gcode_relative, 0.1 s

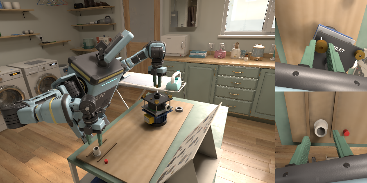R 390 -397 91, 0 0 -100, 96 28 0, 48. L 496 88 236, 0 1 -100, 98 -19 0, 24. Base. Camera 931 -845 633, -49 78 -39, 86 52 -5

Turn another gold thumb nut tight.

T2 G91 G1 X0.3 Y-0.4 Z-4.1 A0.0 B0.0 C0.3 S11.3
